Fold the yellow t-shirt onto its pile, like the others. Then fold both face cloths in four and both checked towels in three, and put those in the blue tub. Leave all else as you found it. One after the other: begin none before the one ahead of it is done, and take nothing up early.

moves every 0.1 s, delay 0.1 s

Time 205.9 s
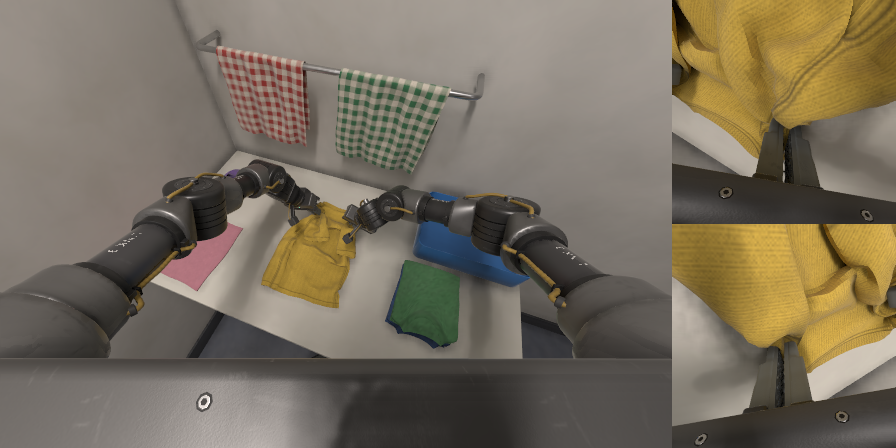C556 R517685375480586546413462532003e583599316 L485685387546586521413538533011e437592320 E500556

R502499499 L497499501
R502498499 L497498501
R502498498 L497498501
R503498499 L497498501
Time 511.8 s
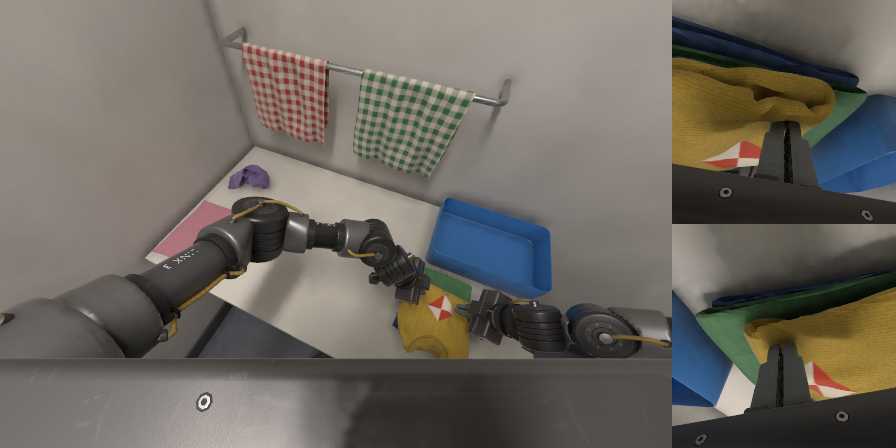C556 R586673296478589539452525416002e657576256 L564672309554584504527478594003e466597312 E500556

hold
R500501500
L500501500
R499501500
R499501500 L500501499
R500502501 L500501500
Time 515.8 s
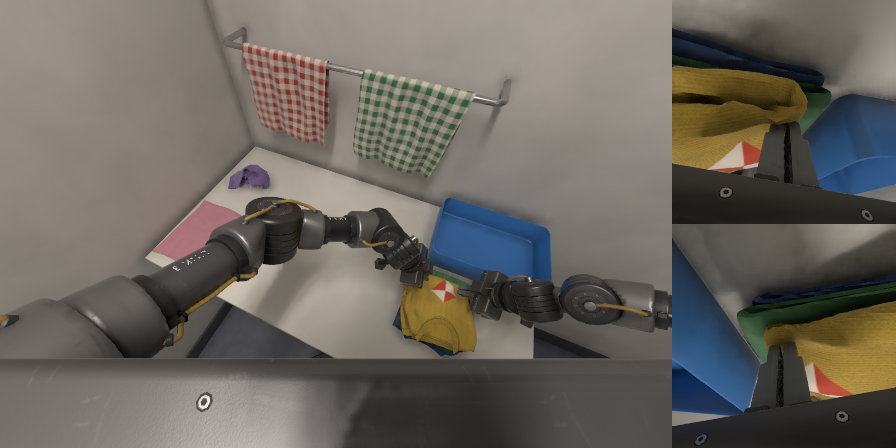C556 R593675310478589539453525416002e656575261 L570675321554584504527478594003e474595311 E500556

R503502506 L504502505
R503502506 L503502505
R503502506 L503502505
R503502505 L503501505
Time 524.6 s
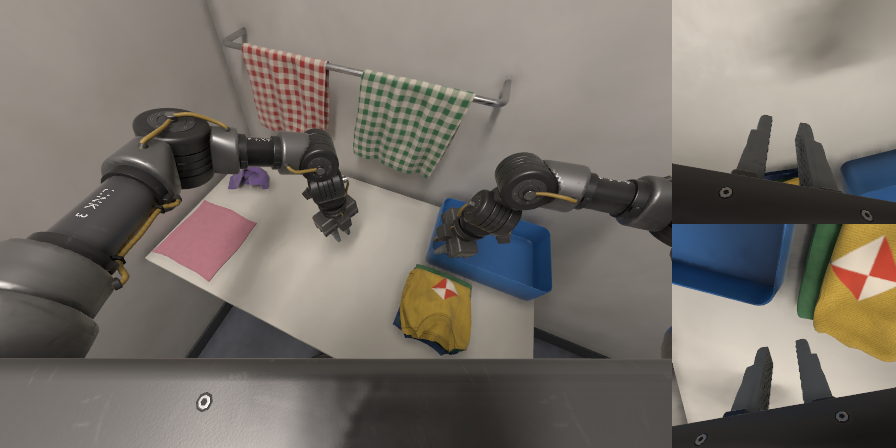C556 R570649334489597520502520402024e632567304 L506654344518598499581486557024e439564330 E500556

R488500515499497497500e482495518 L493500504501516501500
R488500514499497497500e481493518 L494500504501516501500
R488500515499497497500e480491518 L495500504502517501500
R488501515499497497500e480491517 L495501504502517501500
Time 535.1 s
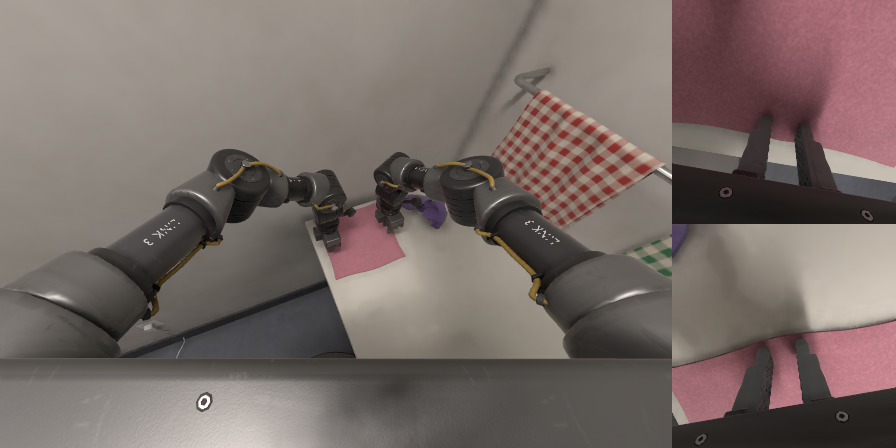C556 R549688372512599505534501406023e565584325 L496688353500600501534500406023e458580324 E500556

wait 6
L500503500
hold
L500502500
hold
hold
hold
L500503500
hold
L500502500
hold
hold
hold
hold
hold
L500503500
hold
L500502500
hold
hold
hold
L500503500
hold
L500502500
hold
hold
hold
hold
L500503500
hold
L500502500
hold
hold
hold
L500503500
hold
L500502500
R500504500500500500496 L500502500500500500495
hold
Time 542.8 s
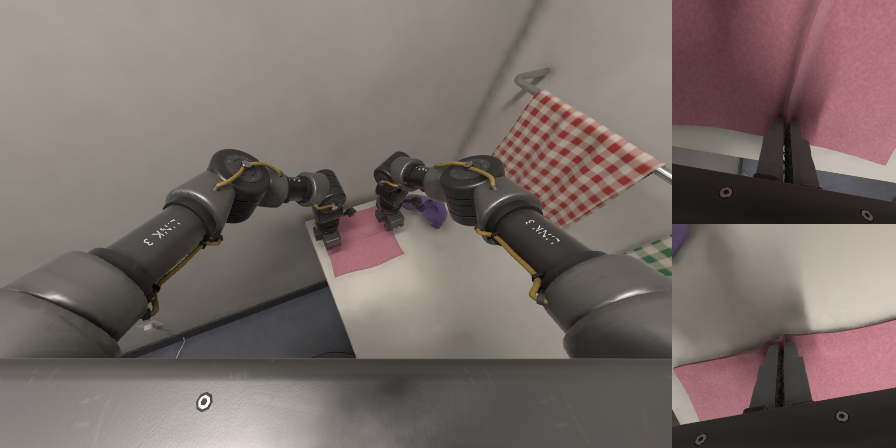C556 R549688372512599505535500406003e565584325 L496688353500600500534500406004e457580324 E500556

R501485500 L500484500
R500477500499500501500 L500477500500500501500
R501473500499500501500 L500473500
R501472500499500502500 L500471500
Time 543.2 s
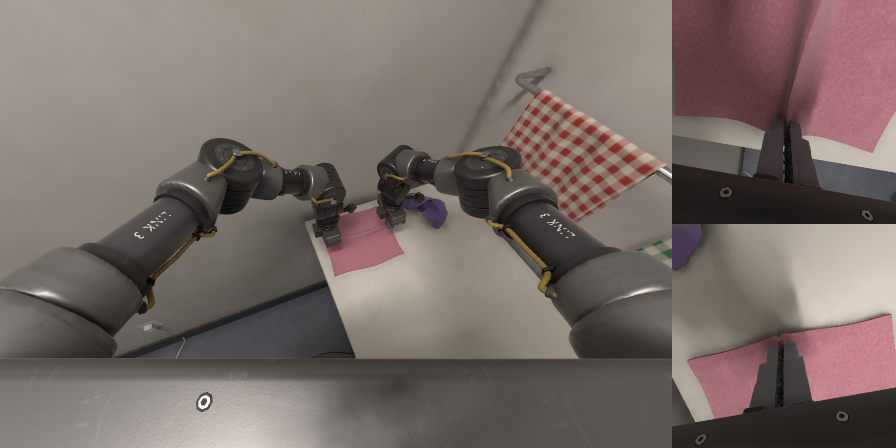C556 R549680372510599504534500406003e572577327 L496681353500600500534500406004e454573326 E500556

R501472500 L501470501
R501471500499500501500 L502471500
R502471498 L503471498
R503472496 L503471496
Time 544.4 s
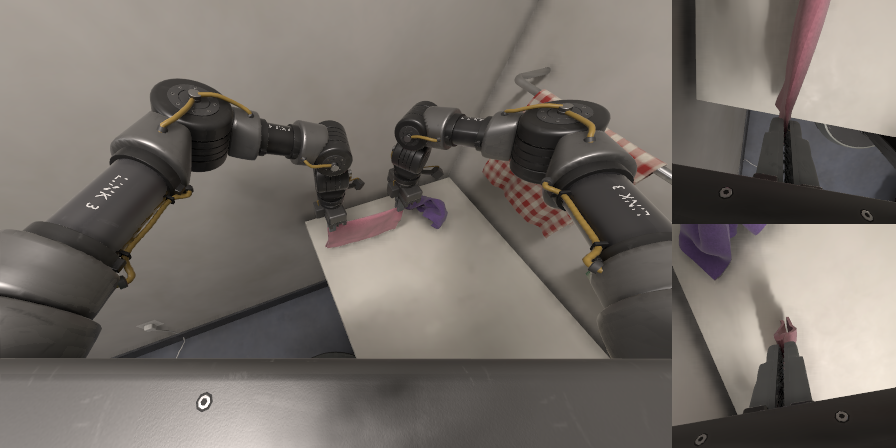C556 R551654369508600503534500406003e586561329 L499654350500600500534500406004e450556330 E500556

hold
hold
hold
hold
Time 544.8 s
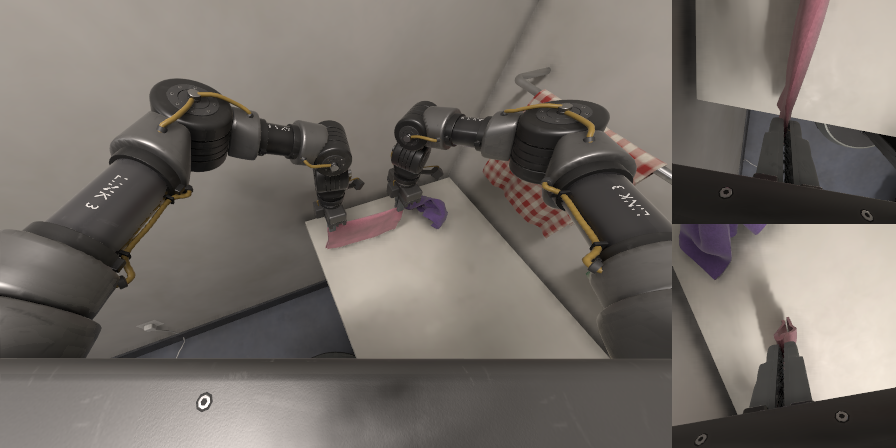C556 R551654369508600503534500406003e586561329 L499654350500600500534500406004e449556330 E500556

hold
hold
hold
hold
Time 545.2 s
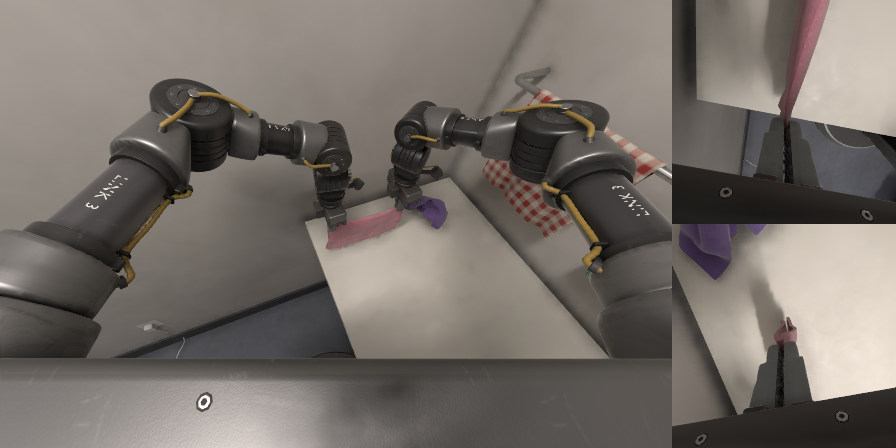C556 R551654369508600503534500406003e586561329 L499654350500600500534500406004e449556330 E500556

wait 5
R500504498 L501503497
R500508496 L501508495
R501512493500500499500 L502512492
R502515491 L504515489
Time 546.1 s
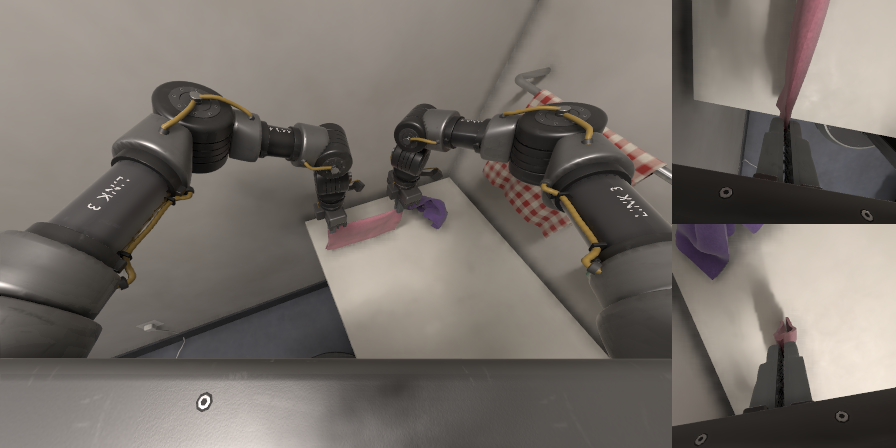C556 R552657368508600503534500406003e586563329 L499657348499600500534500406004e450558330 E500556

R504517487501501499500 L505517485
R505517484e509507497 L505517483500501499500
R506517481500500500500e511507496 L505517482
R507516480 L506516481500500500500
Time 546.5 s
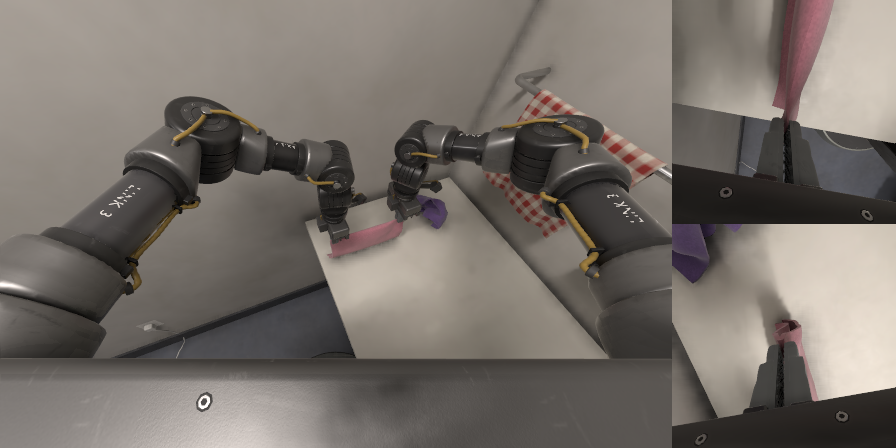C556 R553664362510599504534501406003e590567327 L501664342500600500534500406004e451563329 E500556

R507516481 L506516481
R507516481 L506516481
R506516481 L507516481
R506515481 L507516481
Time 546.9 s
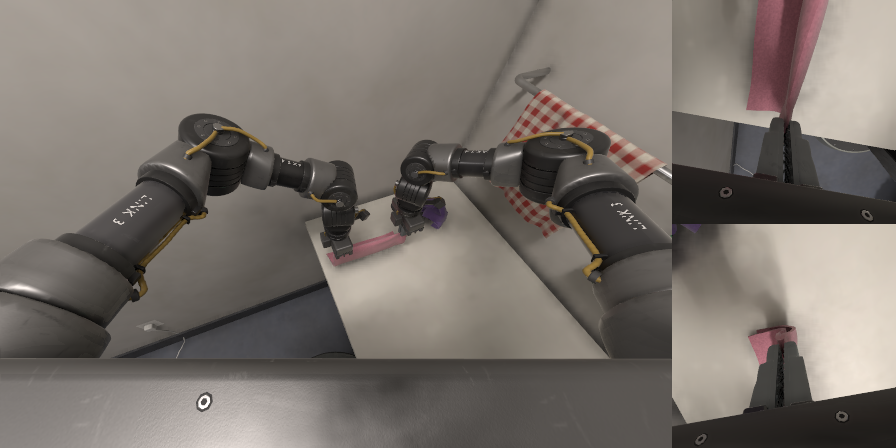C556 R556671354509599504534500406003e595572324 L504671334500600500534500406004e453569327 E500556

R507515480 L506515480
R507515480 L506514480
R507515479 L507514479
R507513479 L508514479
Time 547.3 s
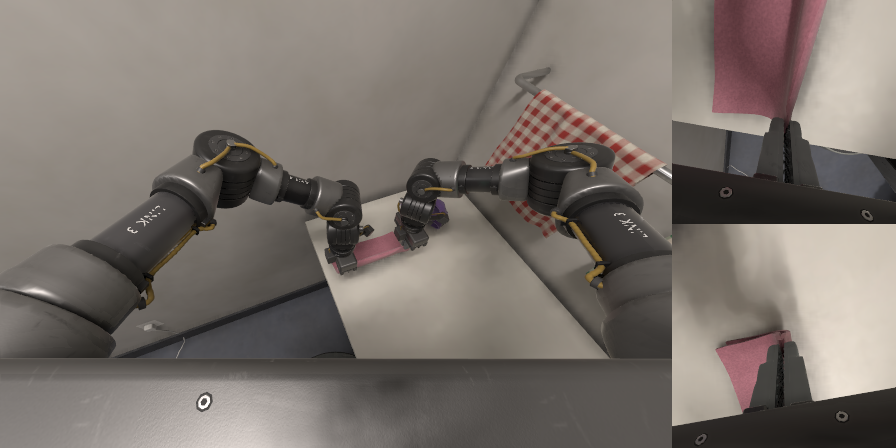C556 R559678345510599504534500406003e600577321 L507678325500600500534500406004e457575325 E500556

R508513479 L507513479
R507512480 L507512480
R507511481 L507511481
R506509482 L506509482
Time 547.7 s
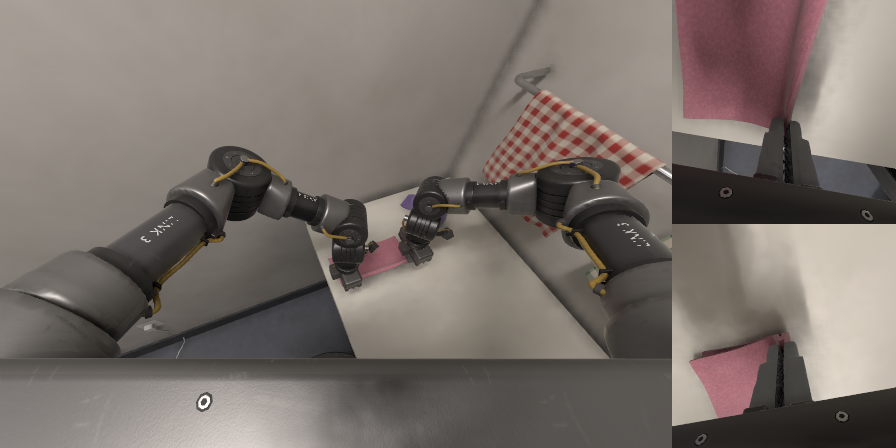C556 R562683336510599504534500406003e605581318 L510683316500600500534500406004e460581322 E500556

R505507486 L505507486
R504505490 L504505490
R502502495 L502502495
hold
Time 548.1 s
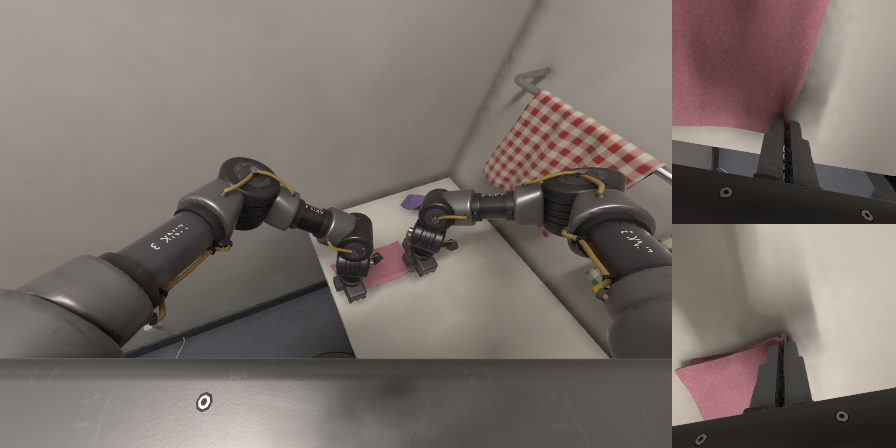C556 R564686331509599504534501406003e607582316 L512686311500600500534500406004e462583321 E500556

hold
hold
R501501497500500500518 L500500497500500500518
R502501494 L502501495
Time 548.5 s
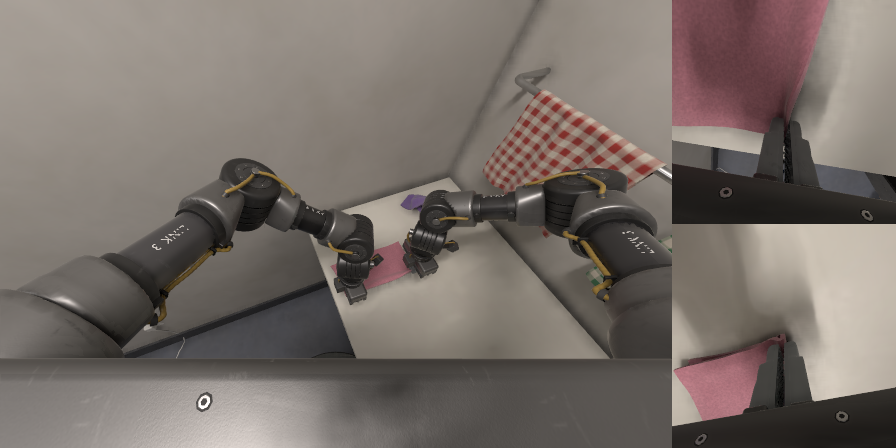C556 R565686330509599504534501406003e608582316 L513686311500600500534500406004e462583321 E500556

R503501493 L503501493
R502500494e501498501 L502500494
R502500494 L502500494
R502499494 L502500494
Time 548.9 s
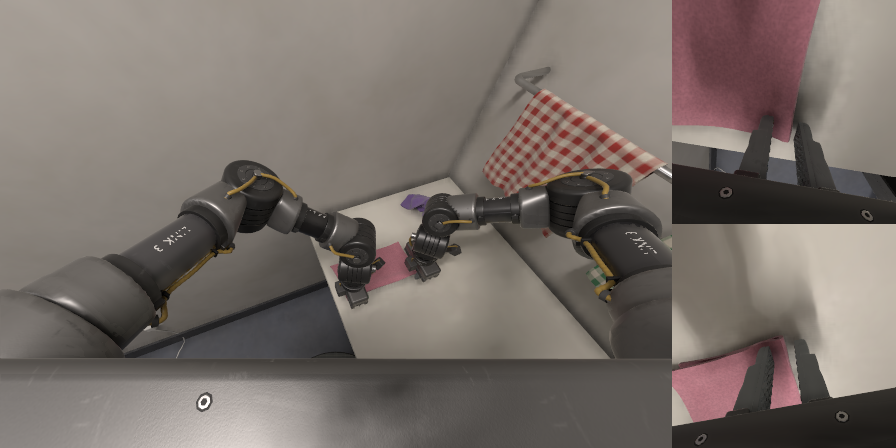C556 R566686328509599504534501406021e609582316 L514686308500600500534500406022e463584320 E500556

R502499494 L502500494e499507497
R502500494 L502500493e498509496
R502500494 L502500493e500506497
R502500494 L502500494
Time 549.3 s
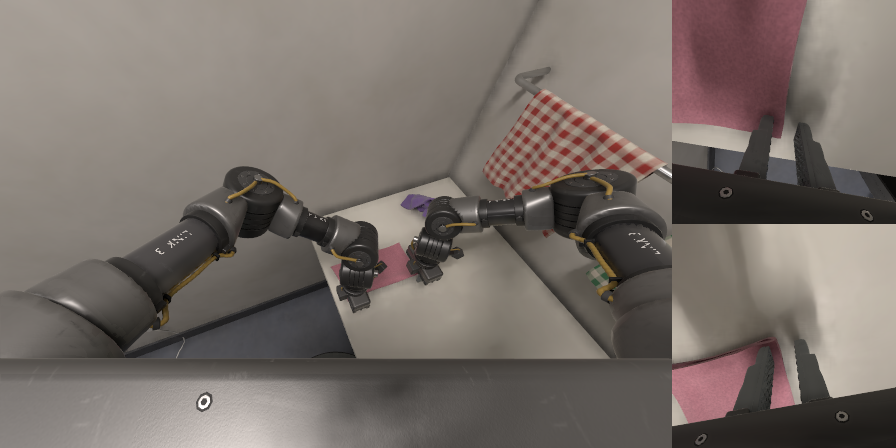C556 R567686325509599504534501406021e610582315 L514686305500600500534500406022e463587319 E500556

R502500496
L501500499
hold
hold
R499496500 L500496499
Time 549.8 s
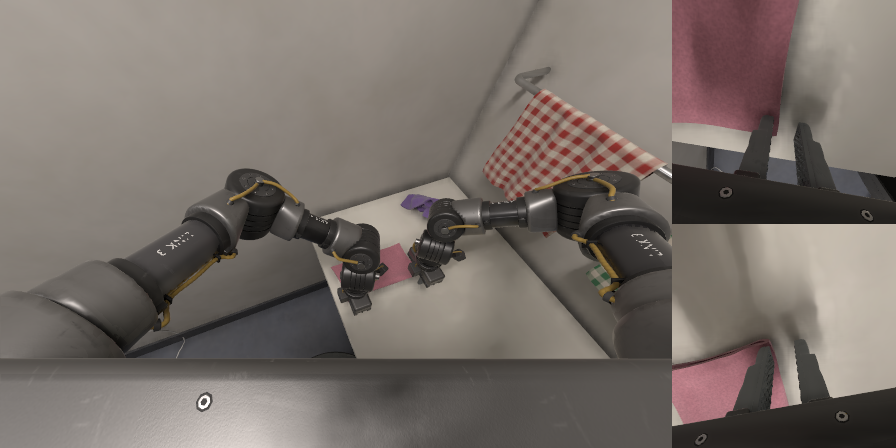C556 R567686324509599504534501406021e611582314 L515686304500600500534500406022e464587319 E500556

R499491499 L501491498
R500486499 L502485498
R499483499 L502482499499499500500
R497480500500503500500 L503480501499495500500
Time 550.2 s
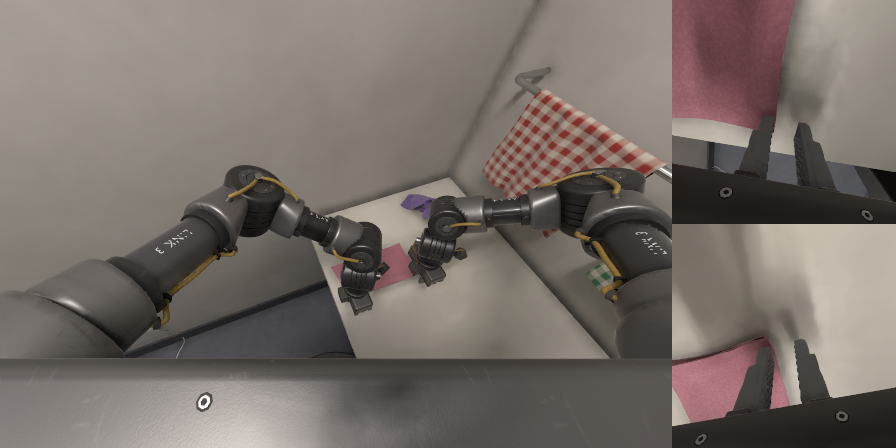C556 R567681324509599504534501406021e612579315 L516681304500600500534500406022e464584320 E500556

R495479503501507500503 L503479505498491500503
R493480506502510501500 L503480509498489500500
R491482508503510501504 L503481513498488499504
R490484510503509501500 L503483516498489499500
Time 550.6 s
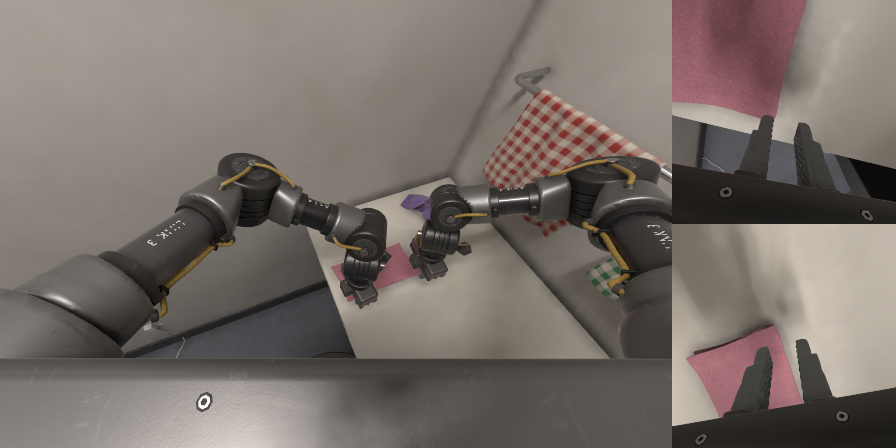C556 R565673325509599505523503403025e611574317 L517673306501600498546498411026e463579322 E500556

R489486511502508501500 L503486516498490500500
R491489509502506501500e493489507 L503490514498492500500
R493492507501505501500e492488507 L502493511499494500500
R496496503 L500497505
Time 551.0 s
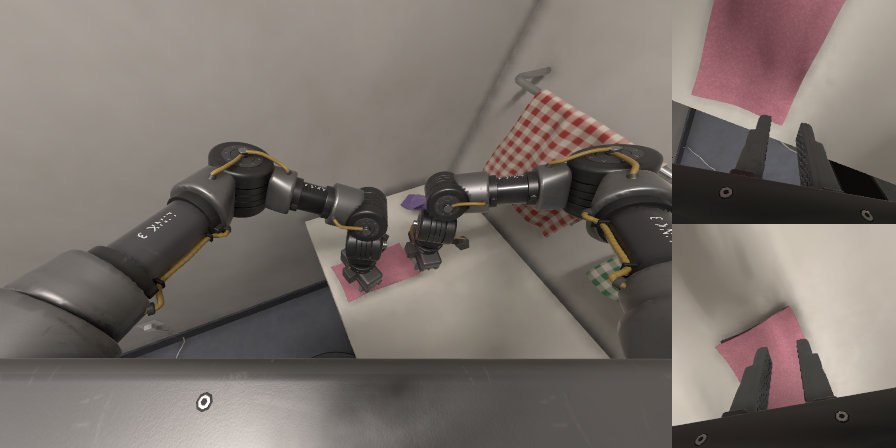C556 R561667329508599508513507401025e608570320 L518667313502600495558495419026e461576324 E500556

L500499501
L500500500
hold
R500500500
R499500501 L499500500 B500500499
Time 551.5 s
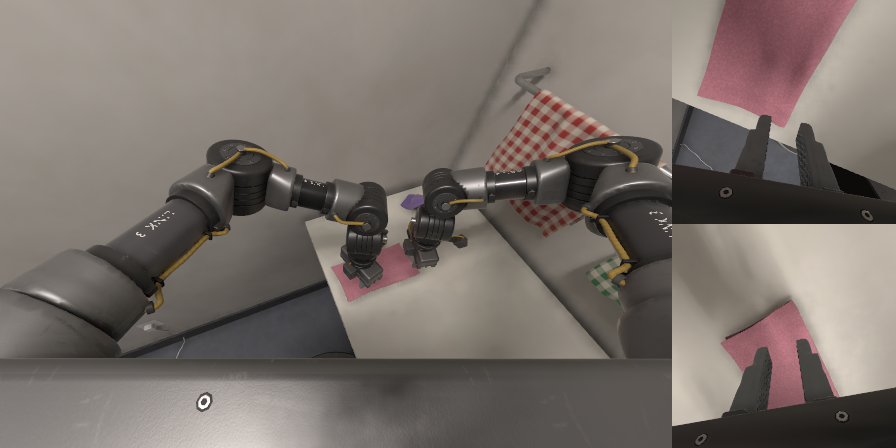C556 R560667330508599508511507401025e608570320 L518667314502600495559495420026e461576324 E500556

R498500501 L498500500500499500500 B500500497
R498500501501499500500 L498500500 B500500495
R498500501 L498500500 B500500492
R497500501500499500500 L497500500500499500500 B500500490
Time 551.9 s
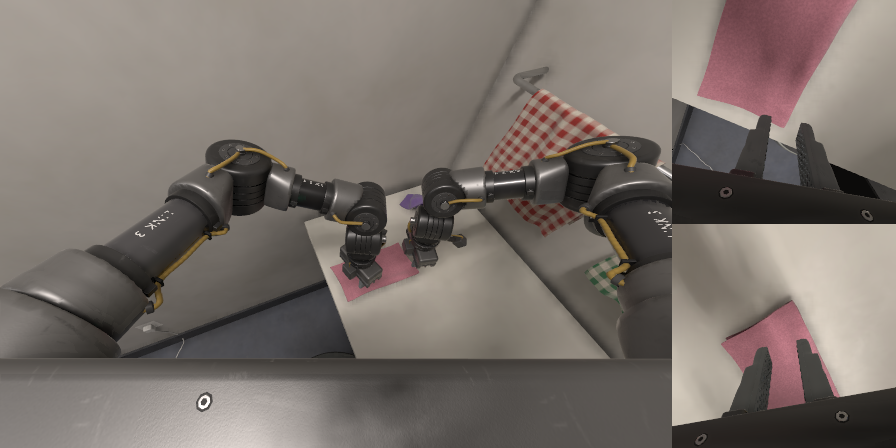C556 R559667331508599508512507401025e608570320 L518667314502600495560495420026e461576324 E500556

R495500502 L496500501 B500500488
R492500504500498500500 L494500501500498500500 B500500487
R491500505500497500500 L492500501500498500500 B500500485
R490499505500497500500 L491500501500498500500 B500500484
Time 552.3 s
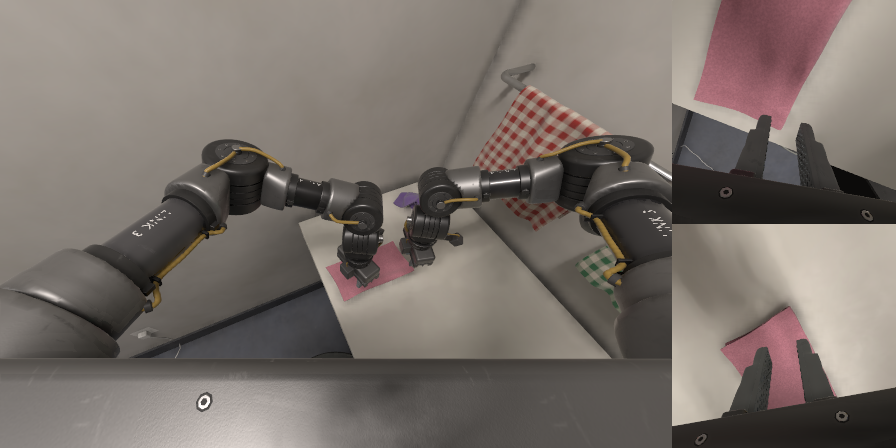C556 R557667332508599508514507401025e605570321 L515667314502600495562495422026e459576325 E500556

R489499505500497500500 L491499501500497500500 B500500482
R487500505500497500500 L490499501500496500500 B500500481
R486500506500497500500 L488500501500497500500 B500500479
R485500506500497500500 L487500501500497500500 B500500478
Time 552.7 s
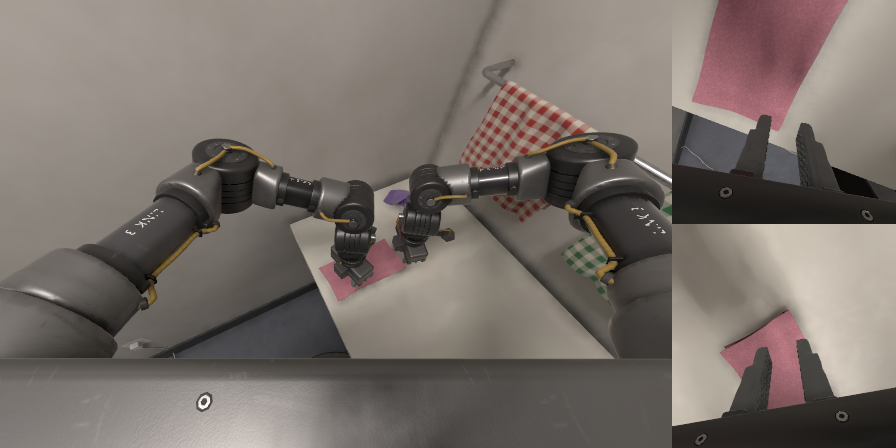C556 R552667334507599509519507402025e600570323 L511667315502600495565495424026e454576326 E500556

R484500506500496500500 L487500500500496500500 B500500478
R482500506500495500500 L486500500500495500500 B500500478
R482500507500496500500 L485500500500495500500 B500500477
R482499506500496500500 L485500500500496500500 B500500476
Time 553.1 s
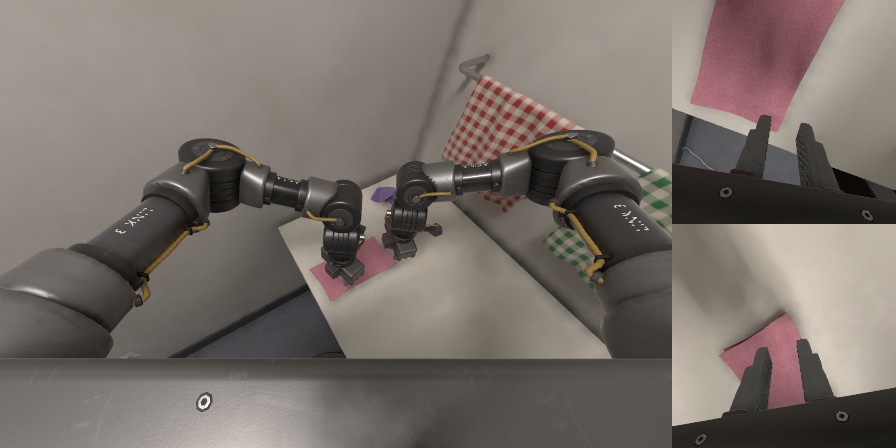C556 R544667337507599509525507403025e593571325 L505667315503600495570495429026e448577327 E500556

R482500506501496500500 L485500500500496500500 B500500476
R481500506501495500500 L485500500500495500500 B500500476
R480500505500495500500 L484500500500495500500 B500500477
R480499505500495500500 L484500499499496500500 B500500477
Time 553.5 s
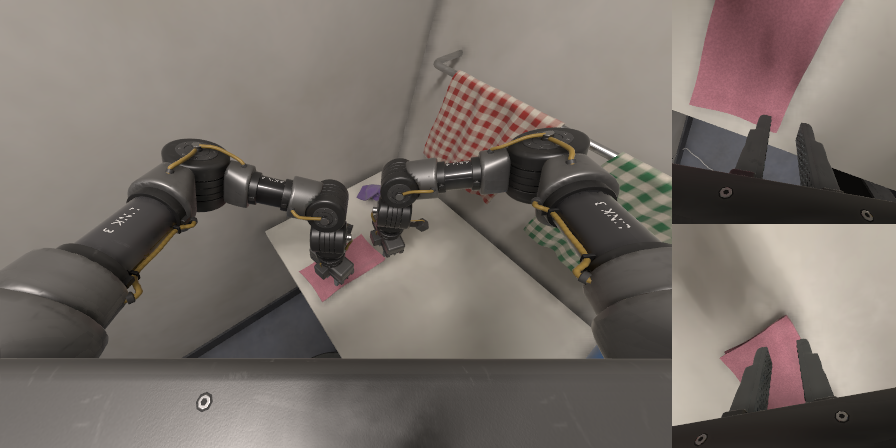C556 R536667339506599510531507405025e585571327 L499667315503600496575495434026e441577327 E500556

R480499505500496500500e481497504 L484500498499496500500 B500500478
R480500505500496501500e483498503 L485500498500496500500 B500500479
R481500504500495500500e483499502 L485500499500495500500 B500500480
R482500503500496500500e483498502 L486500498500495500500 B500500480
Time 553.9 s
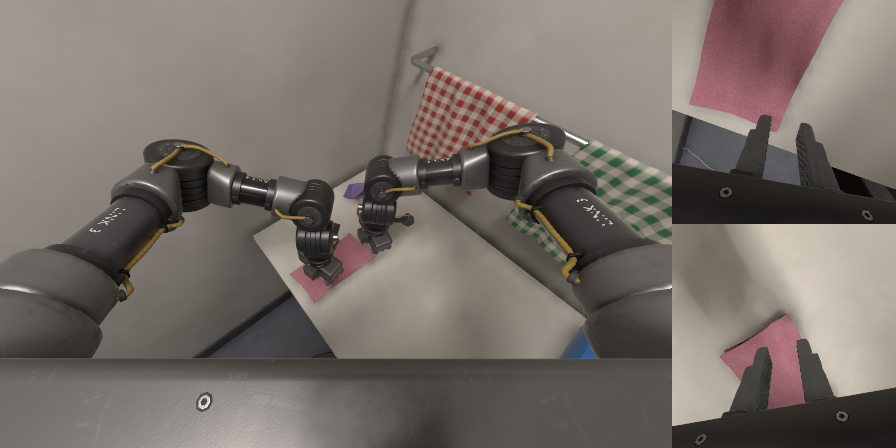C556 R528667342505599510537507407025e577570328 L492667314504600496579494438026e434577327 E500556

R483500503500496500500e485500501 L487500498500496500500 B500500482
R484499503500496500500e486500501 L487500498500497500500 B500500484
R485499502500496500500 L488500498500497500500 B500500486
R485500502501497500500 L489500498500497501500 B500500487
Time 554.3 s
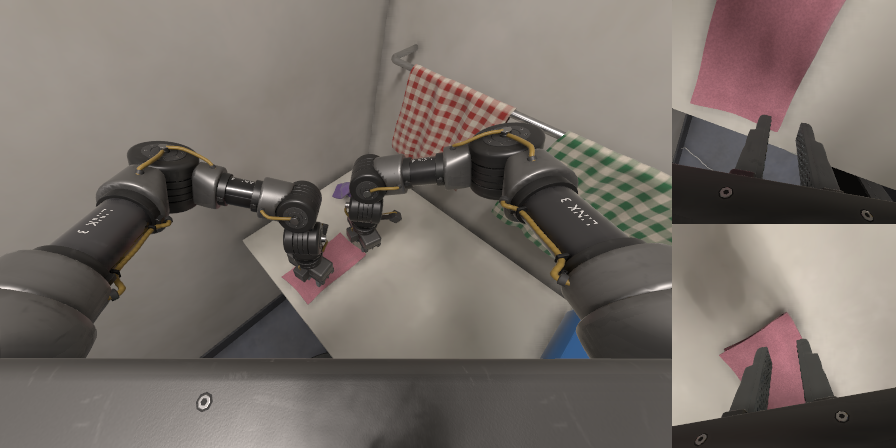C556 R520666343505599510543507410025e570570329 L486667313504600496582494443026e427577326 E500556

R487500502501497500500 L490500498500497501500 B500500489
R489500501500497500500 L492500498500497500500 B500500491
R491500501 L493500499 B500500493
R492500500500499500500 L494500499500498500500 B500500495
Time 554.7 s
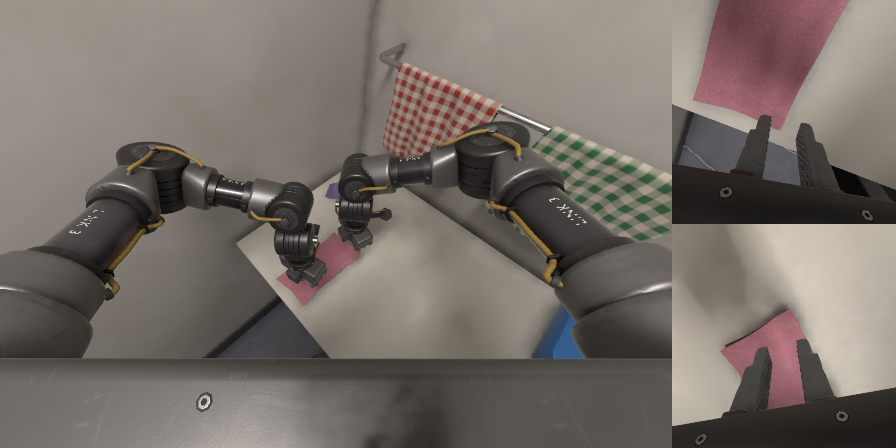C556 R515666344505599510547507412025e565570329 L482666313504600496585495447026e424577325 E500556

R494500500500498500500 L495500499500498500500
R495500500 L496500499
R496500500 L497499499500499500500
R497500500
